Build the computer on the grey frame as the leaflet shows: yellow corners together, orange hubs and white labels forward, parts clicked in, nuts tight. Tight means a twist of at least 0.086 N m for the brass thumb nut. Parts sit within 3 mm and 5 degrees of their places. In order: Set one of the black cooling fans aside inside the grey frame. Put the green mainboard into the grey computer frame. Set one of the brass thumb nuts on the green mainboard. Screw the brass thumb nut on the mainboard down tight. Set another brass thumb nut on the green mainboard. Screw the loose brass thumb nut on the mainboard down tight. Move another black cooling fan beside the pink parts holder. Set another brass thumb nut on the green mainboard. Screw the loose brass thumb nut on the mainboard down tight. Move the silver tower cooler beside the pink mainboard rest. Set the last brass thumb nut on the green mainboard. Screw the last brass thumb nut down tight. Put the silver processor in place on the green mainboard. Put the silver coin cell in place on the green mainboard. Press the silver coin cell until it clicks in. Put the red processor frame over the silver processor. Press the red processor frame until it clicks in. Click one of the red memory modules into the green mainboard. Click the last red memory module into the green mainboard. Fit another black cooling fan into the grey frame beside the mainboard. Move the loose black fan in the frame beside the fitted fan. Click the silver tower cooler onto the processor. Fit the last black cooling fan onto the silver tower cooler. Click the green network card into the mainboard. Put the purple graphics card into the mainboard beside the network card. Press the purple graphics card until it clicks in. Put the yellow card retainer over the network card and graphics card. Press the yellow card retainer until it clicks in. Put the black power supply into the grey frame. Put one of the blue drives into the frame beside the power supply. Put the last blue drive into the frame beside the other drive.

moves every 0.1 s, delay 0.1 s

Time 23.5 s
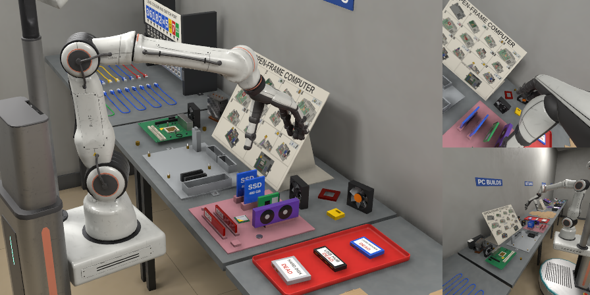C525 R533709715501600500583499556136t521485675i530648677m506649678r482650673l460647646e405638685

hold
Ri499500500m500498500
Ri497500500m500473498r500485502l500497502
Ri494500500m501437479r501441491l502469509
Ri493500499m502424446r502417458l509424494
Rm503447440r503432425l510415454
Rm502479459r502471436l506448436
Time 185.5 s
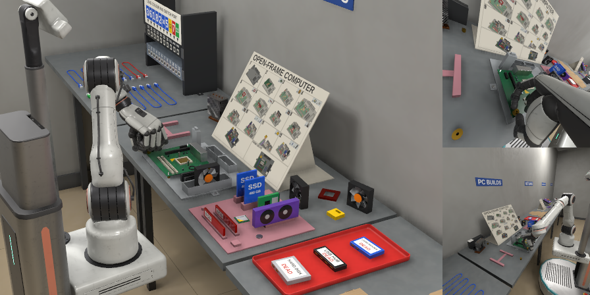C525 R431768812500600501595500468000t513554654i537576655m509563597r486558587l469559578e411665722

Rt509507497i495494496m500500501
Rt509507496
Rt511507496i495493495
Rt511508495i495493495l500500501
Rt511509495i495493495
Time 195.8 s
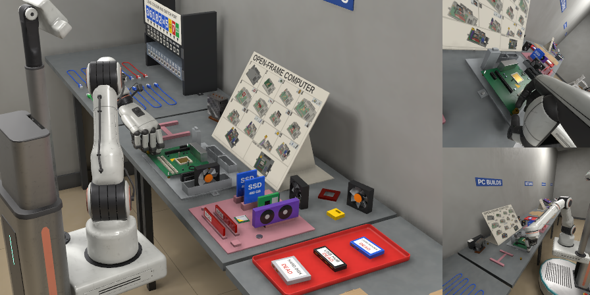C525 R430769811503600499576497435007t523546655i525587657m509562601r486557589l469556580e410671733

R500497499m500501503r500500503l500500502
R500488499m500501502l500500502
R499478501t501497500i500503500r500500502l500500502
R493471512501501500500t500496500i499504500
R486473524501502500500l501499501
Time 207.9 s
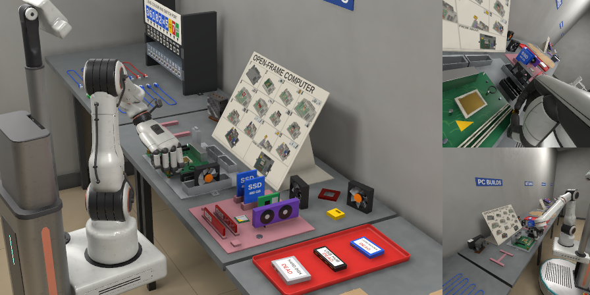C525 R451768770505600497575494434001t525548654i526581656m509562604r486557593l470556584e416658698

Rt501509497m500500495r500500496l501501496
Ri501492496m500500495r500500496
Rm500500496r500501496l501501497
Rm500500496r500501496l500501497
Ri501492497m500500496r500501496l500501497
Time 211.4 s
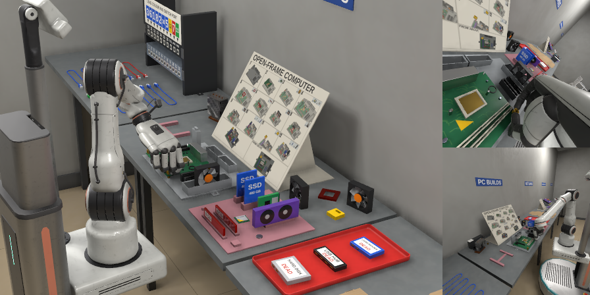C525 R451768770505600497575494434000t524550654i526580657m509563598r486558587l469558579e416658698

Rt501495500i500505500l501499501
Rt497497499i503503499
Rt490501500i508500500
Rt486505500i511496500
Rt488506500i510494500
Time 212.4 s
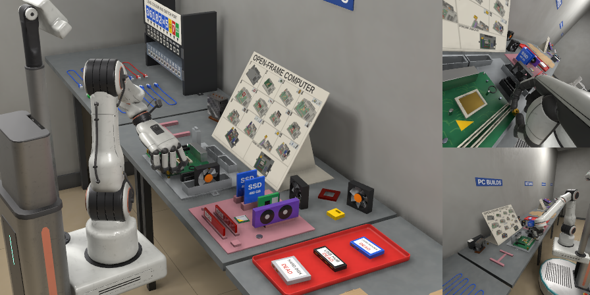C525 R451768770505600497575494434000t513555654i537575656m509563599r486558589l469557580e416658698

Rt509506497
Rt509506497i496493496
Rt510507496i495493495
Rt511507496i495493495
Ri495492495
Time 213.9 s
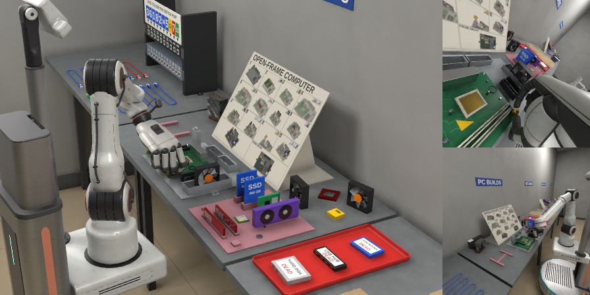C525 R451768770505600497575494434006t518546654i532584657m509563599r486558589l469557580e416658698

Rt500508499i500493498
Rt506510498i494490497
Rt508510497i493489496
Rt509506498i495492496
hold
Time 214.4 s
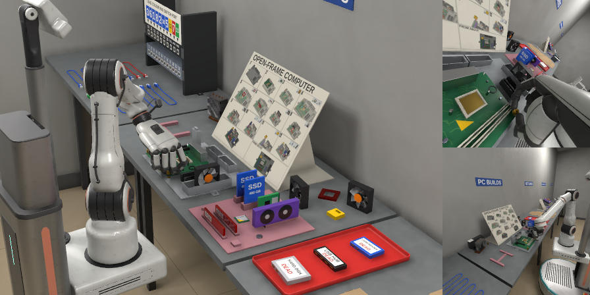C525 R451768770505600497575494434000t513555654i536576657m509563599r486558589l469557580e416658698

Rt509506497i496493495
Rt509507496i495493495
Rt510508496i495493495
Rt510508495i496492494
Rt509509495i496492495
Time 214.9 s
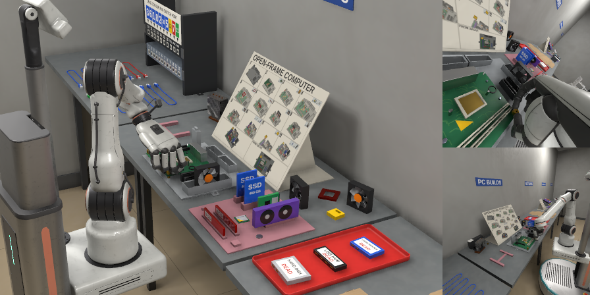C525 R451768770505600497575494434000t518551655i531578657m509563599r486558589l469557580e416658698

Rt509510495
hold
Rt504498500i499502500
Rt502495500i499505500
Rt499496499
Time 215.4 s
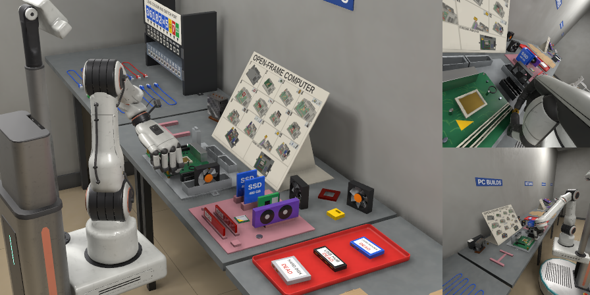C525 R451768770506600498575494434001t526549654i526580657m509563599r486558589l469557580e416658698

Rt495498500i504502500
Rt489501500i509499500
Rt487505500i512495500
Rt490507499i509494499
Rt497507499i502493498
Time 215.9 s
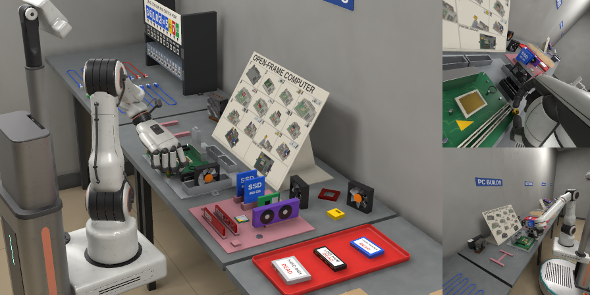C525 R451768770505600497575494434004t515547654i535582657m509563599r486558589l469557580e416658698

Rt504509498i496491497
Rt508511498i493490496
Rt509507499i495492497
Rt509506498i496493496
Rt510506497
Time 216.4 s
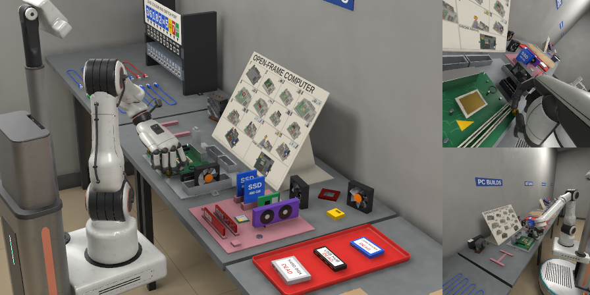C525 R451767770505600497575494434000t513554654i535577657m509563599r486558589l469557580e416658698

Rt510507496i495493495
Rt511507496
Rt511508495i495492494
Rt510509495i496492495
Rt510510495
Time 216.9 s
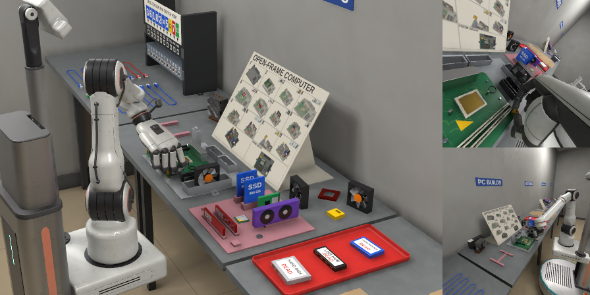C525 R451768770505600497575494434000t518551654i531579657m509563599r486558589l469557580e416658698

Ri499491495
Rt504499500i498501500
Rt503497500i499504500
Rt501495500i499504500
Rt498497499i502503499
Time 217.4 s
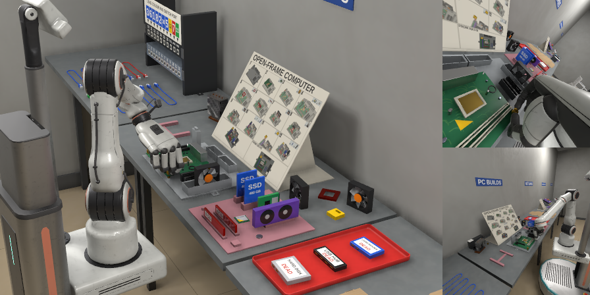C525 R451768769505600497575494434003t525548655i526582657m509563599r486558589l469557580e416658698

Rt492500499i507500499
Rt487504500i511496500
Rt488506500i511494500
Rt494507500i505494500
Rt502508499i498492498
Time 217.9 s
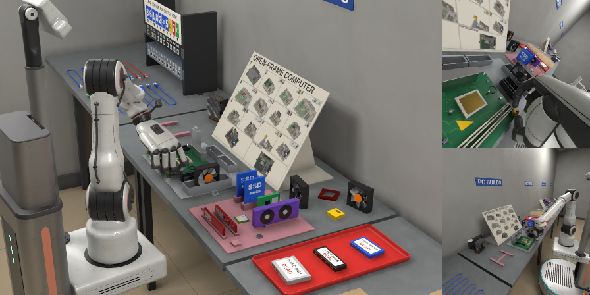C525 R451768770505600497575494434001t513549654i537581657m509563599r486558589l469557580e416658698

Rt507510497i494490496
Rt508510497i494490496
Rt508507498i495493496
Rt509506497
Rt509506496
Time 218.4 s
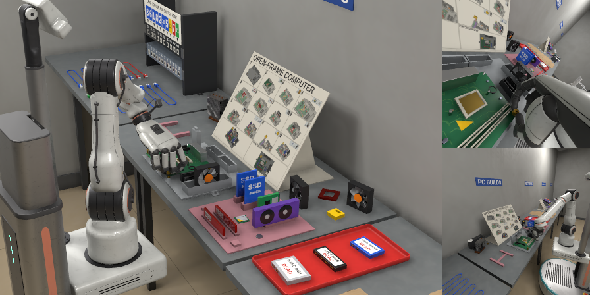C525 R451768770505600497575494434000t514554654i535576657m509563599r486558589l469557580e416658698

Rt509507496i495493495
Rt509508496
Rt509509496i495492495
Rt510509495
Rt510510495i498491495
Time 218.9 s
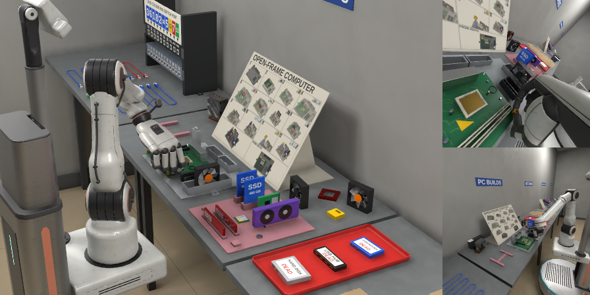C525 R451768770505600497575494434000t519551654i529579657m509563599r486558589l469557580e416658698

hold
Rt504498500i498503500
Rt504495500i498506500
Rt502495500i499505500
Rt495498499i504504500
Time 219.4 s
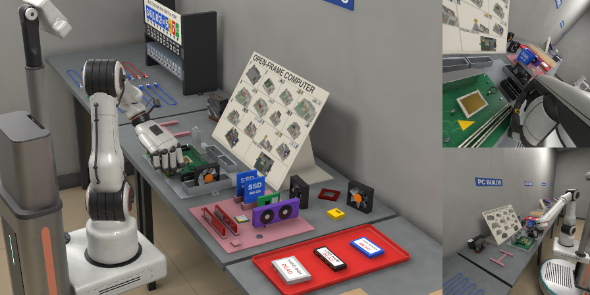C525 R451768770507600500575494435002t525548654i527581657m509563599r486558589l469557580e416658697

Rt489502499i509501500
Rt487506500i511498501
Rt491507500i507495500
Rt499508500i501493499
Rt505509498i495491497
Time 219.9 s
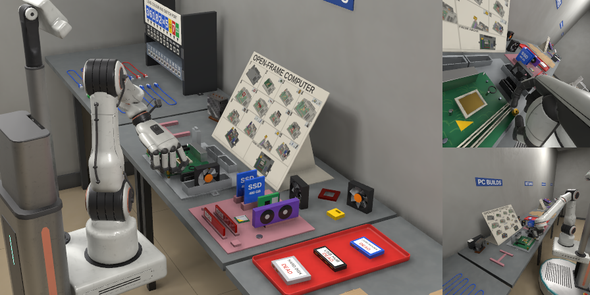C525 R451768770505600497575494434000t512551654i538580657m509563599r486558589l469557580e416658698

Rt508510497i493489496
Rt509507498i495492496
hold
Rt509506496i496493495
Rt509507496i495493495
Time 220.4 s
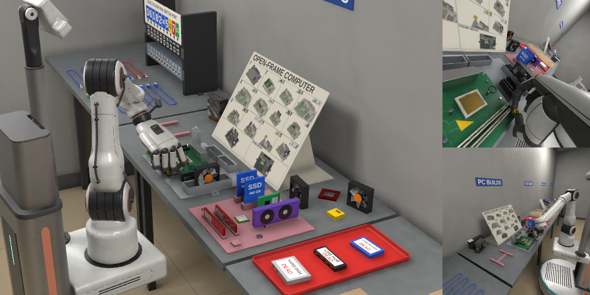C525 R451768770505600497575494434000t515554655i535576657m509563599r486558589l469557580e416658698

Rt509507496i494493495
Rt509508496
Rt509509495i496492495
Rt510510495
hold
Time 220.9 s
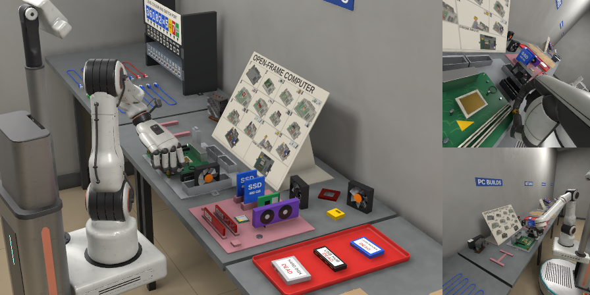C525 R451768770506600498575494434000t519551655i529579657m509563599r486558589l469557580e416658698

Rt506499500i498502500
Rt505496500i498505500
Rt504495499
Rt497497499i501504500
Rt491500500i506502500
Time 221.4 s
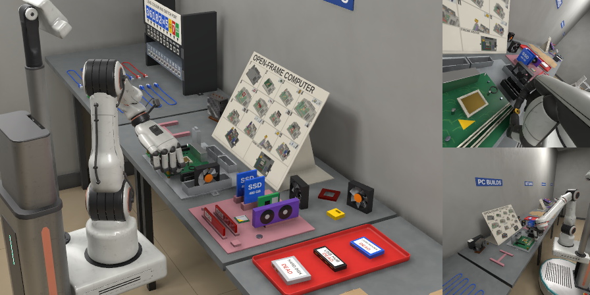C525 R451768771507600500576494435004t526547654i528581656m509563599r486558589l469557580e416658697

Rt487504500i510499500
Rt488506500i509496500
Rt495507499i504494499
Rt503509499i497492498
Rt508511497i494490496
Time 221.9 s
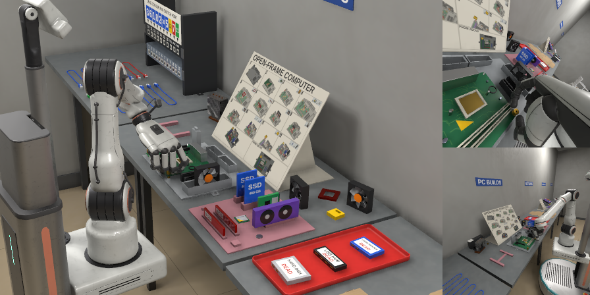C525 R451768770505600497575494434000t511551654i538578656m509563599r486558589l469557580e416658698

Rt509507498
hold
Rt509506497i495493496
Rt509507497i494493496
Rt509507496
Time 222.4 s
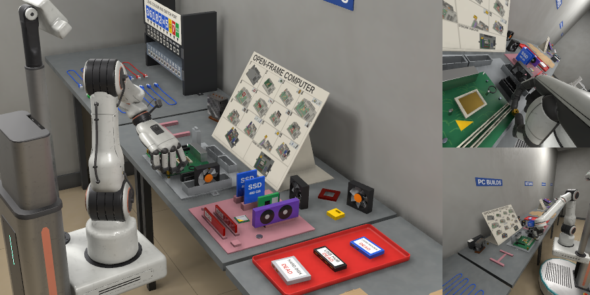C525 R451768770505600497575494434000t515553654i536577657m509563599r486558589l469557580e416658698

Rt509508495i495492495
Rt509509495
Rt509510495i497491495
Rt508511495i499491495
Rt504500500i499501500
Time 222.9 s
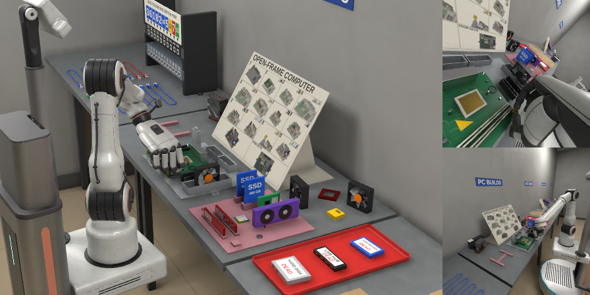C525 R451768769505600497575494434000t522550655i527579657m509563599r486558589l469557580e416658698

Rt502497500i499503500
Rt502495499i500505499
Rt499497499i501503499
Rt493499500i506501500
Rt487503500i510497500
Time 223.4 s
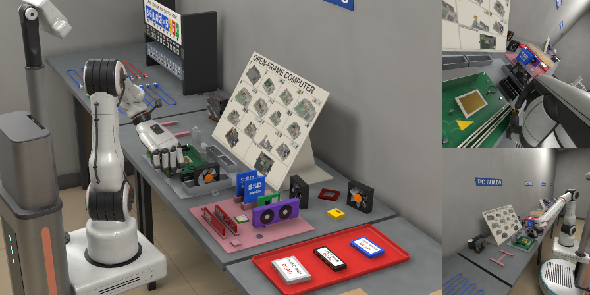C525 R451768770505600497575494434007t526545654i526584656m509563599r486558589l469557580e416658698

Rt487506500i511494500
Rt493507500i507494500
Rt500508499i500493499
Rt507510498i495491497
Rt508510497i493489496
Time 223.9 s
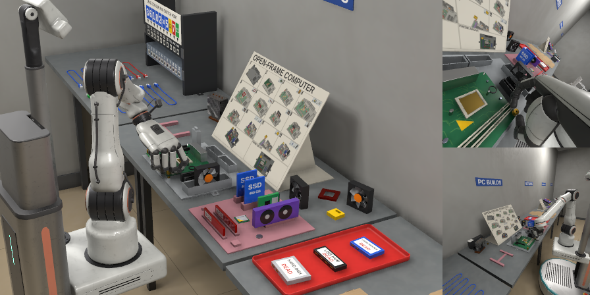C525 R451768770505600497575494434000t512553654i538577656m509563599r486558589l469557580e416658698

Rt508507498i495493496
Rt509506497
Rt510507496i496493495
Rt510507496i495493495
Rt511507495
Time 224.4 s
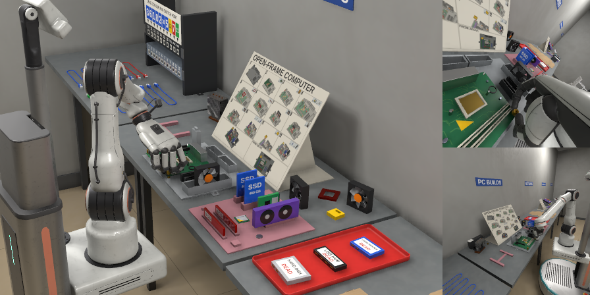C525 R451768770505600497575494434000t514553655i534577657m509563599r486558589l469557580e416658698

Rt511508495i496492494
Rt510509495i496492495
Rt509510495
Rt508511495
Rt503499500i499502500
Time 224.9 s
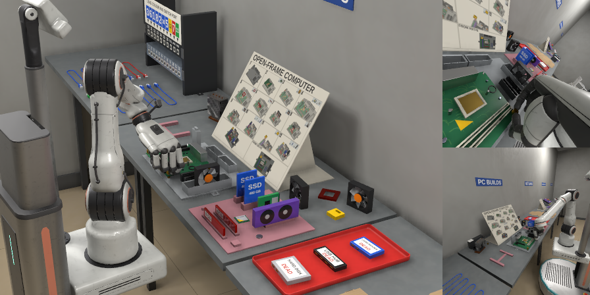C525 R451768769505600497575494434000t523550654i526580657m509563599r486558589l469557580e416658698

Rt502496500i500505500
Rt500496500
Rt496498499i504502499
Rt490501500i509498500
Rt487505500i512495500
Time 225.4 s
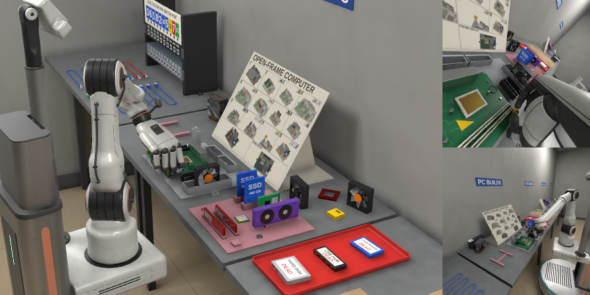C525 R451768770505600497575494434007t524546654i527585657m509563599r486558589l469557580e416658698

Rt490506500i509494500
Rt497507499i502494499
Rt504509498i496491497
Rt508511497i494489496
Rt509507498i495492496
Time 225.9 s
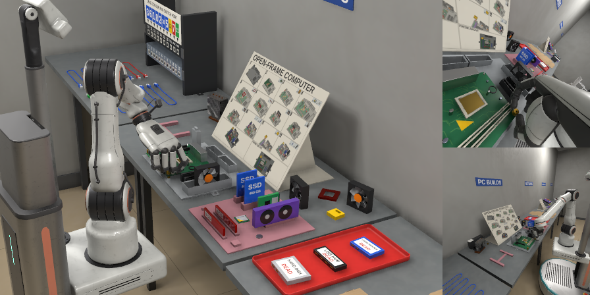C525 R451768770505600497575494434000t512554654i537576656m509563599r486558589l469557580e416658698

Ri495493496
Rt509507497i494493495
Rt510507496
Rt510508495i495492494
Rt510508495i496492494
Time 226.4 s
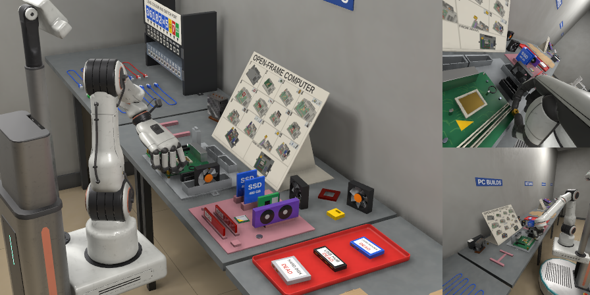C525 R451767770505600497575494434000t516552655i533578658m509563599r486558589l469557580e416658698

Rt510509495i496492495
Ri497491495
Rt508511495
Rt503500500i499501500
Rt502497500i499504500
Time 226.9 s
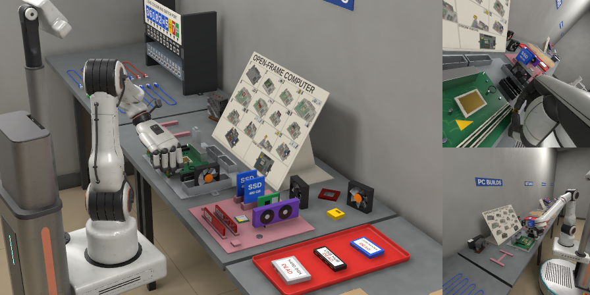C525 R451768770505600497575494434000t524550654i526580657m509563599r486558589l469557580e416658698

Rt501496500i499505500
Rt498497499i502503499
Rt492500500i507500500
Rt487504500i511496500
Rt488506500i511494500
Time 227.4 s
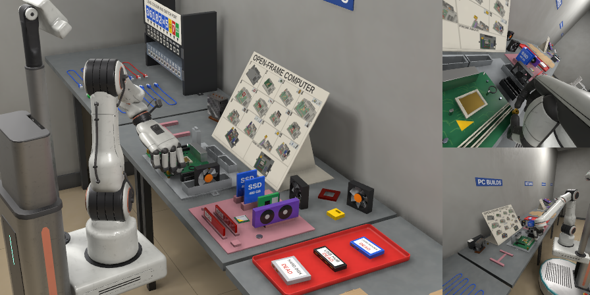C525 R451768770505600497575494434007t522546654i528585657m509563599r486558589l469557580e416658698

Rt494506499i506494499
Rt502508499i499492498
Rt507510497i494490496
Rt508510497i493490496
Rt509507498i495493497
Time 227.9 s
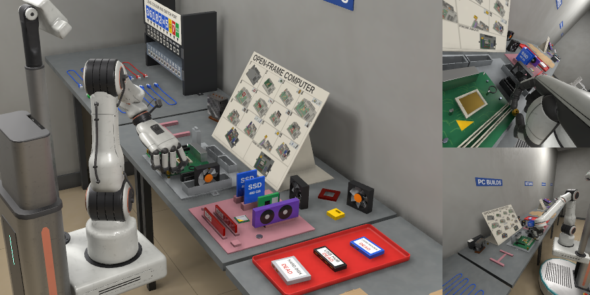C525 R451768770505600497575494434000t512554654i537575656m509563599r486558589l469557580e416658698

hold
Rt511507496i496493495
Rt511507496i495493495
Rt511507495i494493494
Rt511508495
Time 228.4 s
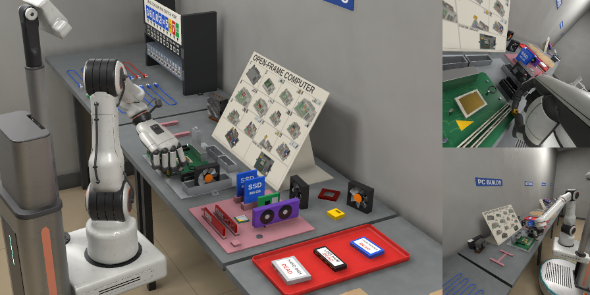C525 R451768770505600497575494434000t516552655i533578657m509563599r486558589l469557580e416658698

Rt510509495i497491495
Rt509510495
hold
Rt501498500i499502500
Rt500495500i499505500
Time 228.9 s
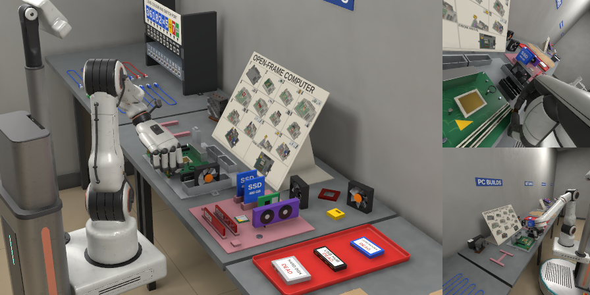C525 R451768769505600497575494434000t525550654i526580657m509563599r486558589l469557580e416658698

Rt499496500i500505500
Rt494498500i505502500
Rt489502500i510498500
Rt488506500i512495500
Rt492507499i508494499
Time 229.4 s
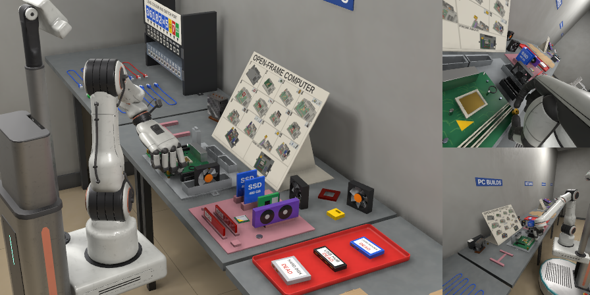C525 R451768770505600497575494434006t519546654i531584657m509563599r486558589l469557580e416658698

Rt499508499i501493498
Rt505509498i495490497
Rt508510497i493489496
Rt508507498i495492497
Rt509507498i496493496
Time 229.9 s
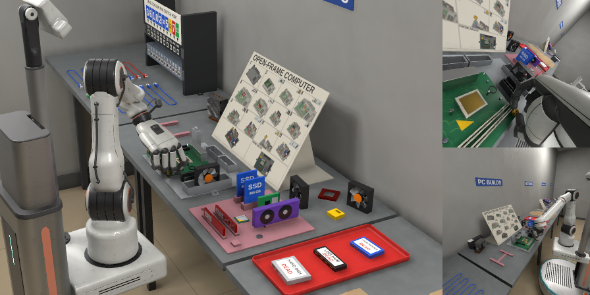C525 R451768770505600497575494434000t512555654i536576657m509563599r486558589l469557580e416658698

hold
Rt508507497
hold
Rt508507496i496492495
hold
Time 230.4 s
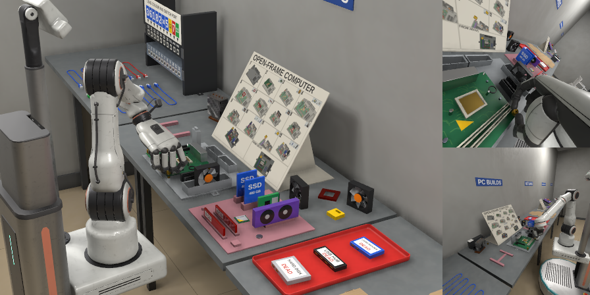C525 R451767770505600497575494434000t514554655i536576657m509563599r486558589l469557580e416658698

hold
Ri497492495
Rt505509496
Rt502503498i500498497
Rt498498499i502503499
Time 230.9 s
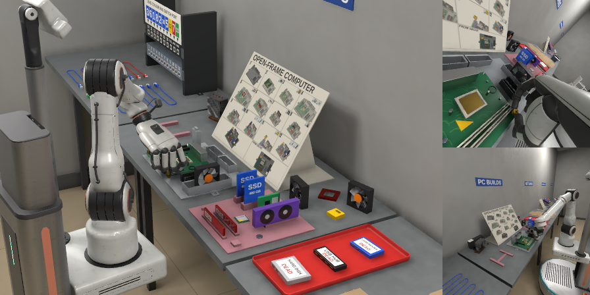C525 R451768770505600497575494434000t515553655i535577657m509563599r486558589l469557580e416658698

Rt498496500i502504500
Rt501495500i499505500
Rt506495500i494505500
Rt509496500i491504500
Rt501500500i499500500
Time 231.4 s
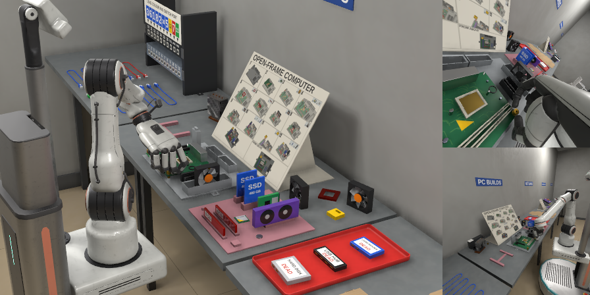C525 R451768770505600497575494434004t516548654i534583656m509563599r486558589l469557580e416658698

Rt499501500i502500500m500500502r500500501l500499501
Rt503501500i498502500m500499506r500500503l501498504
Rt506499501i494504501m500499506
Rt505504500i495497500r500499504l501499503
Rt502506500
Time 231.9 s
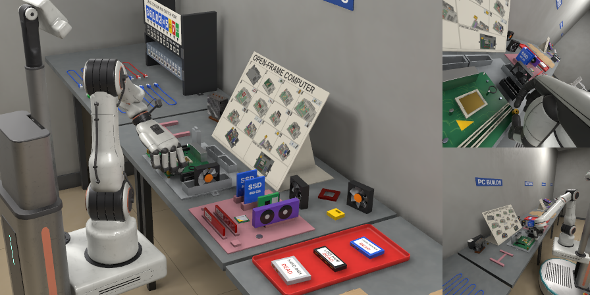C525 R451768770505600497575494434006t522547654i528586657m509562604r486558591l470555583e416658698

Rt501501500i500495500
Ri500498500
Rt501503498i500497498m500500499r500500499l500500499
Rt501508497i501494497m500500496r500500496l500500496
Rt501510496i501492496m500500495l501501496
Rm500500495r500500496l501501496
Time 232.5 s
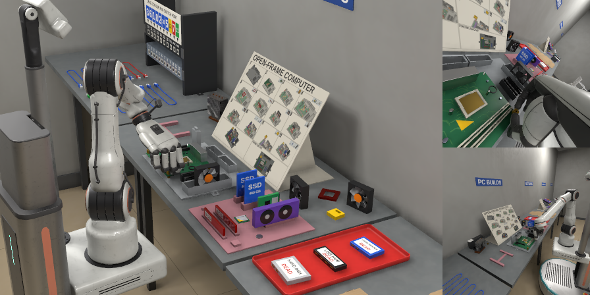C525 R451768770505600497575494434001t524549654i526581656m509562603r486557592l470555583e416658698

Rt501509496m500500495r500500496l501501496
Rm500500496r500500496
Rm500500496r500501496l501501497
Rm500500496r500501496l500501497
Rm500500496r500501496l500501497
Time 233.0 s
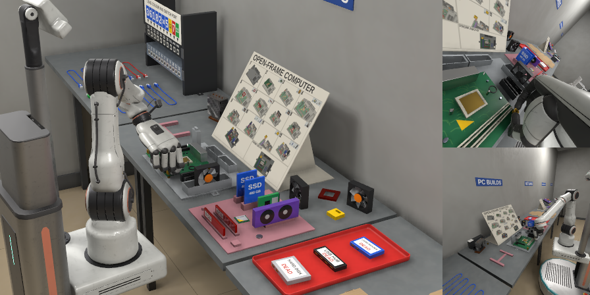C525 R451768770505600497575494434000t524550654i526581656m509562596r486557585l470557577e416658699

Rm500501496r499501496l500501497
hold
Rm500502498r499502498l500501498
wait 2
Rm500500499r500502499l500501500
hold
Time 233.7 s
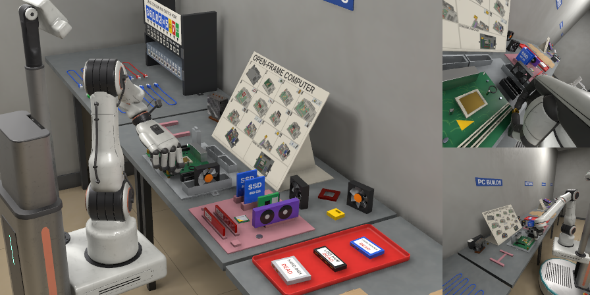C525 R451768770505600497575494434001t524550654i526581656m509564589r486560579l469560572e416658699

hold
Rt501508497m500500501r500499501
Rt500498499i500502499m500500503r500499502l500499502
Rt500495500i501505500m500500504r500499503l501499503
Rt496497500i504504500m500500504r500499503l501499503
Rt491500500i508500500m500499503r500499503l501499503
Rt488504500i511496500m500499503r500499503
Rt490506500i509494500
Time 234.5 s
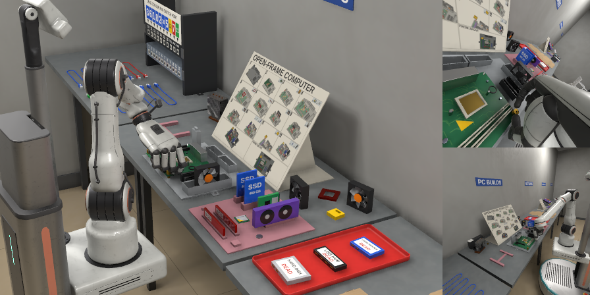C525 R451768770505600497575494434007t519546654i531585656m509564594r486559584l469558576e416658698

Rt496507500i503494500m500500502r500500502l500500501
Rt503509499i497492498l500500501
Rt508511497i494490496m500500502
Rt509507498i495492497r500500501l501500501
Rt509506498
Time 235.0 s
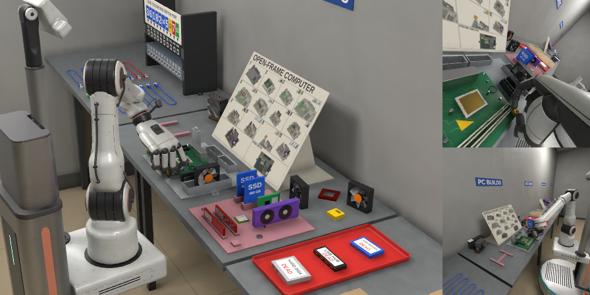C525 R451768770505600497575494434000t512555654i536576655m509563597r486559586l469558578e416658698

Ri495493496
Rt510506496i495493495
Rt511507496i495493495r500500501l500500501
Rt511507495i495493494
Rt511508495m500500501
